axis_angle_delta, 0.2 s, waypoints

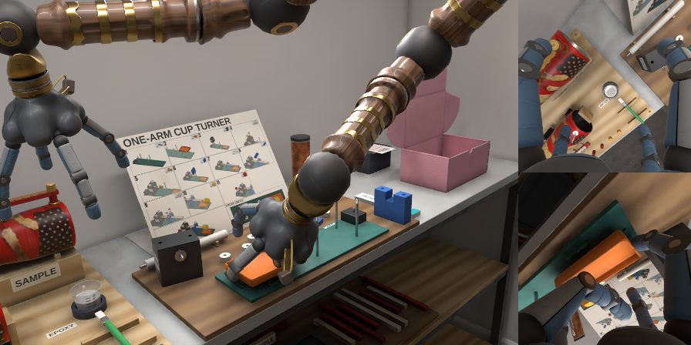R 509 179 54, 64 -2 -77, 77 10 63, 18, tips 0 34 122, 67 1 179, 0 72 179, -67 -9 179. L 695 466 246, 18 -17 -97, 0 -98 18, 195, tips 0 110 179, 110 0 179, 0 -110 179, -110 0 179. Base. Camera -145 686 515, 74 -59 -32, -63 -77 -5

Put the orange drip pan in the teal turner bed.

right position: -0.1 0.1 -1.0; rotation: 0.94 0.10 0.33 0.5; gripper: 1.8; thumb: 0.0 0.0 0.0; index: -1.9 -0.1 -0.3; middle: 0.0 0.0 0.0; ring: 1.5 0.1 -0.2
left position: 0.0 0.0 0.0; rotation: 0.62 -0.78 0.02 0.1
base: 0.0 0.0 0.0
